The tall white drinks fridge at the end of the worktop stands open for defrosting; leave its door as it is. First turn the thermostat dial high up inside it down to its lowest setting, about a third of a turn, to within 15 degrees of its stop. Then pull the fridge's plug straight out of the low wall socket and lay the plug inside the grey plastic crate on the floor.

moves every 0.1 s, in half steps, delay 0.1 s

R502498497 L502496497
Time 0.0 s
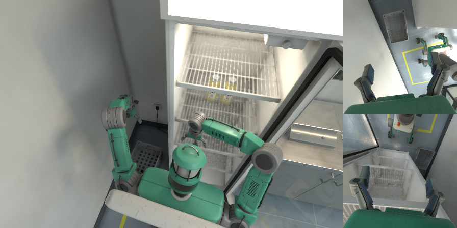C554 R535760393500600500405500530116e600692339 L432798457500600500595500470116e437694387

B500504494
L501496498 B502515480
B504530462
B505542447
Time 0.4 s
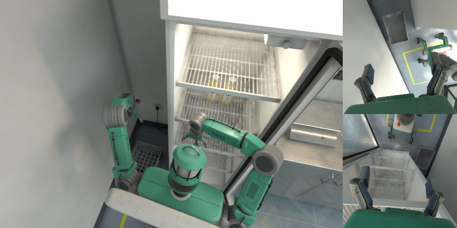C554 R536760392500600500406500534116e598692338 L435797461500600500594500466116e436694390

B506549439
B506549439
B506543445
B504531458
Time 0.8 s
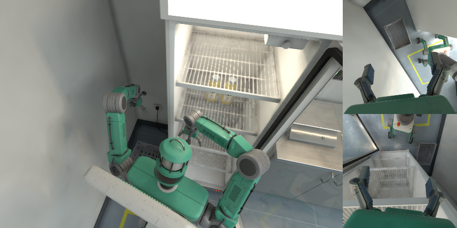C554 R529760398500600500413501549116e583692333 L441798482501600500587499451116e432694411

B503515477
hold
hold
hold
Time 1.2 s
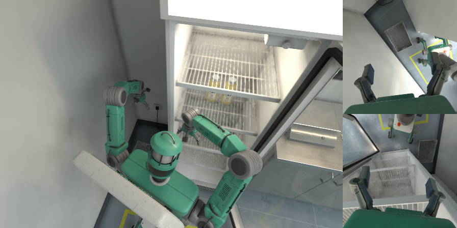C554 R528760400500600499416501554116e579692329 L446798489500600499584499446116e434693419

hold
hold
hold
hold
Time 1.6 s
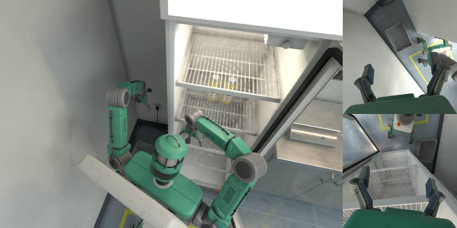C554 R530760398500600500416500554116e579692330 L448797488500600500584500446116e434693419

hold
hold
hold
R503496495 L502494497 B500500500
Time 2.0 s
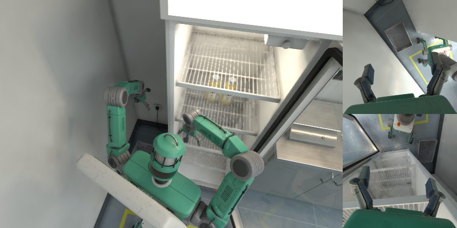C554 R529760399500600500416500554116e578692331 L447798488500600500584499446116e433694420

R500486496e496490507 L499484497e498492506
R498468499e496474507 L499468497e498476506
R498454499e497462505 L499454497e500462504
R500450496e500458504 L499448497e501460503
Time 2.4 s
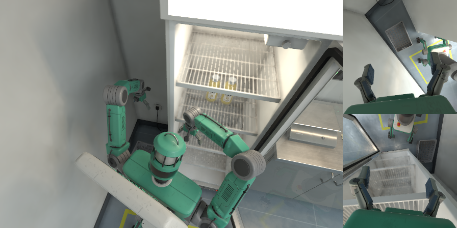C554 R529757399500600500416500554116e578690330 L447795488500600500584500446116e433691420

R500454496e500460504 L501452498e501460506
R500464496e500462507 L502464497e502466511
L502482497e502482511
hold
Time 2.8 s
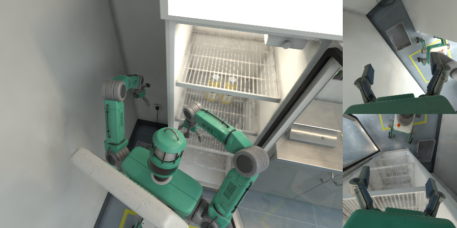C554 R529747399500600500416500554116e578681330 L447785488500600500584500446116e433682420

L499498497
hold
hold
R516468489510500499460
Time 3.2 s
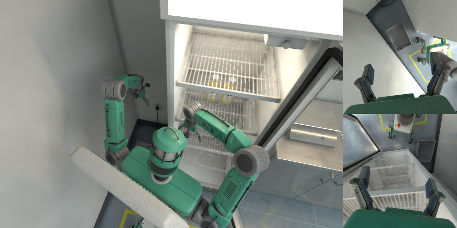C554 R529748399500600500416500554116e578680331 L447785488500600500584500446116e433681420

R533438481521500497460
R548408469531502496460e536482416
R555394462535502494460e567502424
R562384461538502493469e586522439
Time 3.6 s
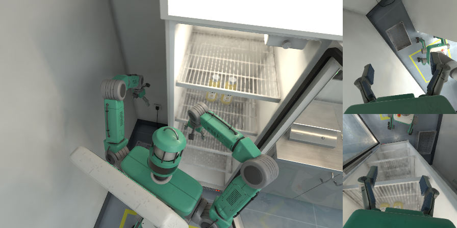C554 R535734395503599516416494554081e582677319 L446785488500600500584499446116e433681420

R565384465539500494500e583530448
R564384467539502494500e565526446
R561384463538502493500e553526450 L499496497
R558384461539502491500e545526455
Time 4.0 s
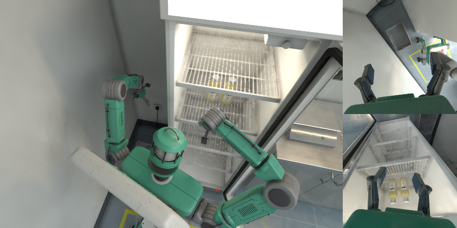C554 R549710388508590543416483552063e598682305 L447785488500600500584500446116e433681420

R559384464540502492500e542526460
R561384468539502494500e531520455
R563384471538502493500e522516457
R565382484539502491500e523518479
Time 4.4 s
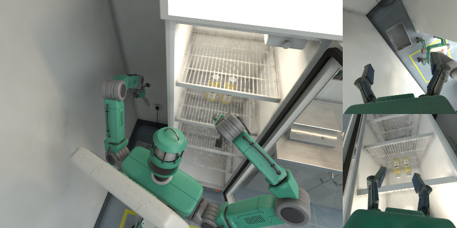C554 R561686380513574566415473546063e607687294 L447785488500600500584500446116e433681420

R567382500540502492500e519516493
R571386519539502494500e513510499
R571388531538502493500e506504502
R569390537538502493500e501502510
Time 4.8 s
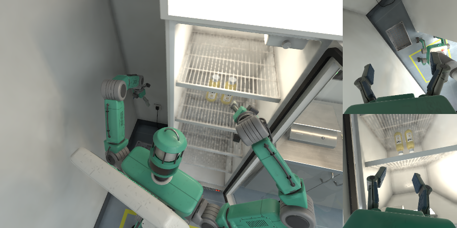C554 R576662381517552583414466539063e610690291 L447785488500600500584500446116e433681420

R568390538538502493500e500502514
R570388539538502493500e499500521
R570388539540500492500e498498525
R568388538540500492500e495498530
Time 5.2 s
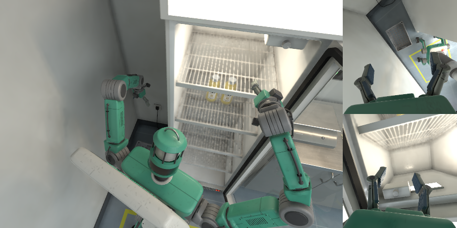C554 R591639389520528594413462531063e610689293 L447785488500600500584500446116e433681420

R565392536538502493500e490494534
R553410529532502494500e490494534
R538434522524502496500
R520462513515500498500
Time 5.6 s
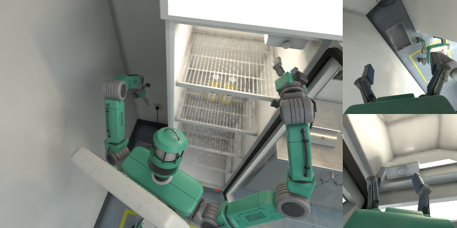C554 R604619395522505597411459522063e608688299 L447785488500600500584500446116e433681420

R506482506508500498500
R500492500
hold
hold
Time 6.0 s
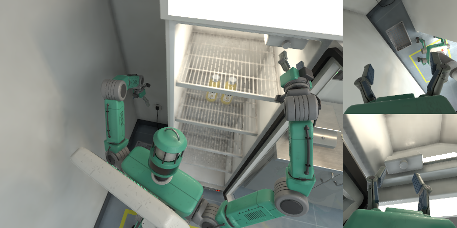C554 R606616396522500598411459520063e607688301 L447785488500600500584500446116e433681420

hold
hold
hold
R496496495
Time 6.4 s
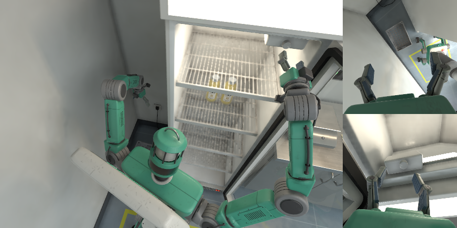C554 R606616397522500598411459520063e607688301 L447785488500600500584500446116e433681420

hold
hold
hold
R494490520
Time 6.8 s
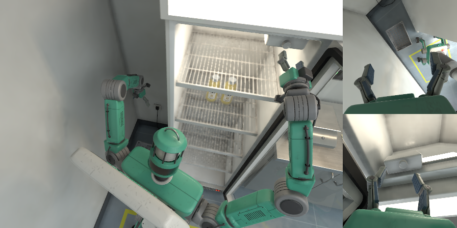C554 R606616396522500598411459520063e607688301 L447785488500600500584500446116e433681420

R490484541
R492488557
R502494556
R508496543
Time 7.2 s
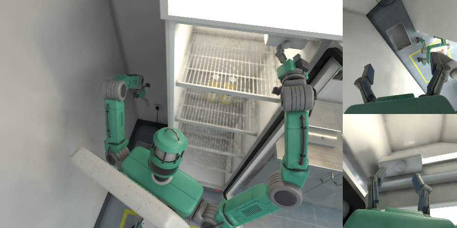C554 R605614406522500598411459520063e603686307 L447785488500600500584500446116e433681420

R507496530
R505498522
R504498517
R502498511
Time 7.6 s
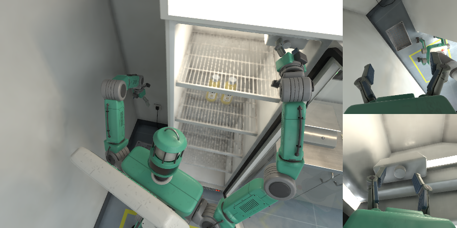C554 R607614413522500598411459520063e600685313 L447785488500600500584500446116e433681420

R504498505
hold
R500496496
hold
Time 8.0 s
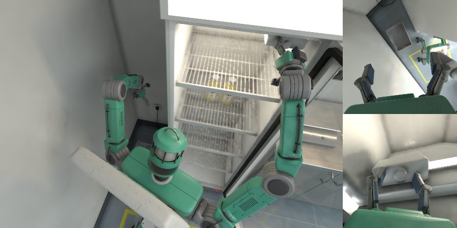C554 R608614415522500598411459520063e599685315 L447785488500600500584500446116e433681420

hold
hold
hold
hold
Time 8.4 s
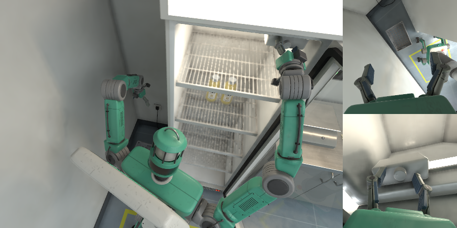C554 R607614415522500598411459520063e599685315 L447785488500600500584500446116e433681420

hold
hold
R502498494500500500460
R502498494500500500460
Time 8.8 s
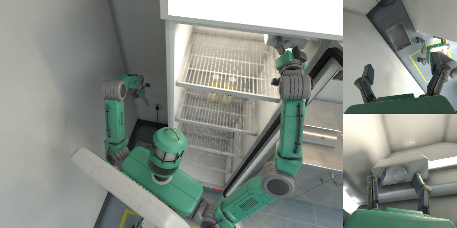C554 R607614415522500598411459520063e599685315 L447785488500600500584500446116e433681420

R500498496500500500460
hold
R499498497500500500460
R500498496500500500490
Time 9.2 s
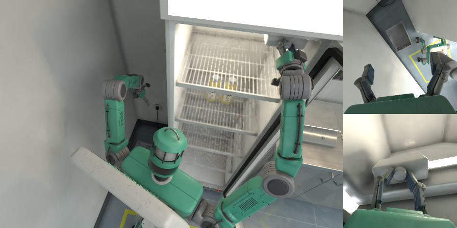C554 R607614414522500598411459520029e599685315 L447785488500600500584500446116e433681420

R500498496499500490490
R500498496494500472490e502504511
R500498496489500446500
R500498496484500421500
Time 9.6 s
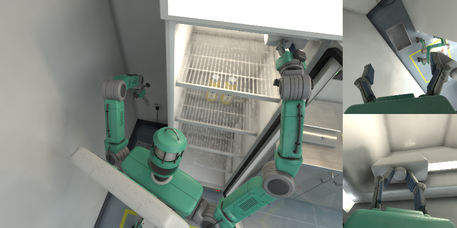C554 R607614414522500598406472521029e599685316 L447785488500600500584500446116e433681420

R500498496482500406500
R503498495482500401500e500504507
R503498495482500401500
R503498495480500400500
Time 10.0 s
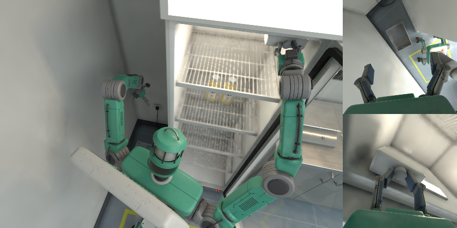C554 R607614415522500598410539520029e599685316 L446785488500600500584500446116e433681420

R505498496480500400500e500502507
R506498494480500400500
R506498494483500411500
R506496494485500427500
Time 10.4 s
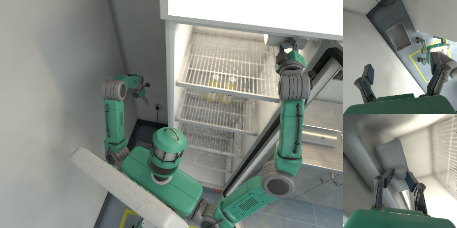C554 R607614415522500598459591509029e599685316 L446785488500600500584500446116e433681420

R506496494489500443500
R506496494492500457500e500502512
R506494494493500470500
R506494494497500482500
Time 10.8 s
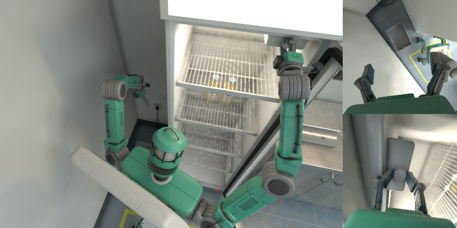C554 R607614415521500598496600501029e600685316 L446785488500600500584500446116e433681420

R506494494498502489500
R506494494500502493500
R506494494499500494500
R506494494499500494500
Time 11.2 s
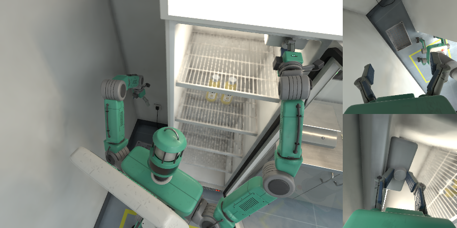C554 R607614415522500598505600499029e600685316 L446785488500600500584500446116e433681420

R506494494499500490500
R506494494499502487500
R506494494498502485500
R506494494497502482500
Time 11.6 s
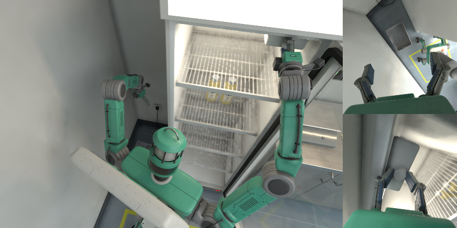C554 R607614415521500598511599497029e600685316 L446785488500600500584500446116e433681420

R502498497501500503500
R500498496
hold
hold
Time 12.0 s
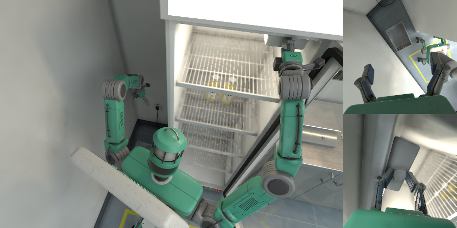C554 R607614415522501598512599497029e599685316 L447785488500600500584500446116e433681420

hold
R500498496502500501510 L491498487506492499460
R500498496502500501507 L481502474508484498460
R501498491 L471504460512476496460
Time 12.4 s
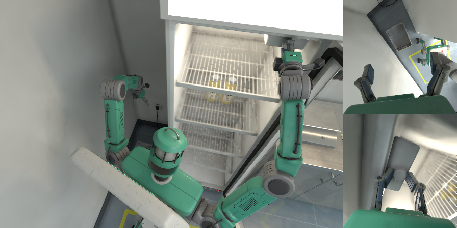C554 R607614415522501598512599497029e599685315 L445786487501600502586500449116e433681419

R500498486 L464508456514470497460
R497498475 L462508452517468496472
R496496462 L463508450518468497500
R493500448 L462506452518468497500
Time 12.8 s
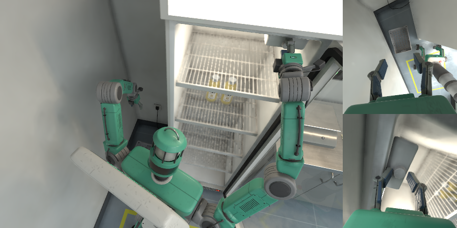C554 R606614412522500598512599497036e600685314 L438788479503599513595502468064e431676411

R489502439 L461508454517468496500
R488506429e528512456 L462508452517470496500
R484508424e529514454 L463508453514470497500
R487508430e524512458 L470506462513474499500
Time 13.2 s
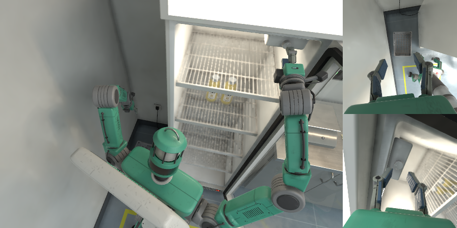C554 R604616399522500598512599498036e605686304 L429790469501597525600501491064e429673402

R490506444 L478504474510482499500
R494502468 L487502487506490499500
hold
L498498499
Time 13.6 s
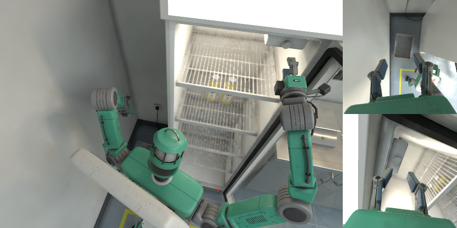C554 R602617389522500598512599498036e608689296 L425791465499595531600500503064e429671398

hold
R497498498
hold
L499496497
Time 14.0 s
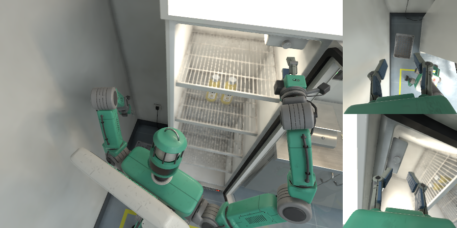C554 R602617390522500598512599497036e608689296 L425792465499595531600500503064e429671398

L499494497
hold
hold
L497498498
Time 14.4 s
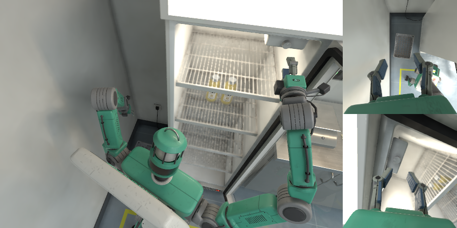C554 R602617390522500598512599497036e608689296 L425791465499595531600500502064e429671397

hold
B499501497
B497504488
B494509474
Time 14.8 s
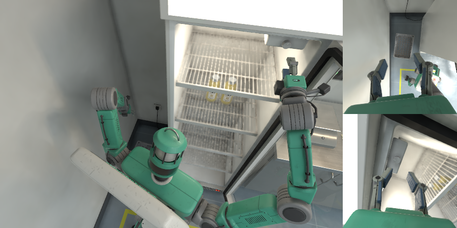C554 R602617389522500597511599497036e608689296 L426791465499595531600500502064e429671398

B491514461
B488518449
B485522439
L494500501 B484524431
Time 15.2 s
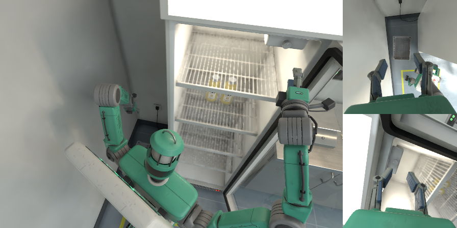C554 R602617374534500594511599496036e598688284 L436791471503595531599500490064e430671403

B483526425
B483527422
B483527423
B483526425
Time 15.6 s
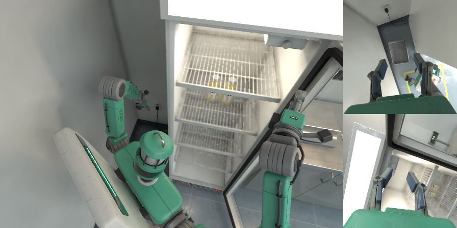C554 R595617349554500584510599494036e573688262 L455791480510595529595500468064e434671414

B484524430
B486521438
B488518448
B491514460
